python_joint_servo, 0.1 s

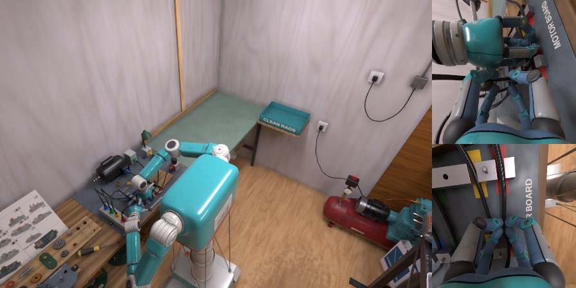R joints 85 9 -91 75 87 -82 -42, 402 12 877, -3 -19 -98, -58 81 -14, 8, tips 0 -11 122, 11 0 122, 0 11 122, -11 0 121. L joints 6 36 -32 123 -136 31 -133, 412 95 940, 60 -75 -28, -76 -41 -51, 27, tips 0 20 123, 20 0 123, 0 -20 123, -20 0 123. Torso joints 495. Base. Camera -421 681 2226, 35 -67 -65, -87 -49 4
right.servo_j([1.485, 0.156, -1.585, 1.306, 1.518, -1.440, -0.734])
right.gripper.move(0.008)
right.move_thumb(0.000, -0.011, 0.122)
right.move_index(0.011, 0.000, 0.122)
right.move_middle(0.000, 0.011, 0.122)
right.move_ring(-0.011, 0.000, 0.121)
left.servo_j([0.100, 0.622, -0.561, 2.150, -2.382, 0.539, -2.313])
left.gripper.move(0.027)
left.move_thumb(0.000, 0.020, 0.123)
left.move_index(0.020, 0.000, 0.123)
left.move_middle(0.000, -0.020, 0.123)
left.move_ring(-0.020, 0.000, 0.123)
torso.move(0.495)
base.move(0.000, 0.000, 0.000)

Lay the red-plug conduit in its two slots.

right.servo_j([1.484, 0.156, -1.585, 1.304, 1.517, -1.440, -0.733])
right.gripper.move(0.000)
right.move_thumb(0.000, -0.002, 0.117)
right.move_index(0.000, 0.000, 0.115)
right.move_middle(0.000, -0.003, 0.115)
right.move_ring(0.001, 0.000, 0.115)
left.servo_j([0.106, 0.611, -0.565, 2.141, -2.388, 0.541, -2.313])
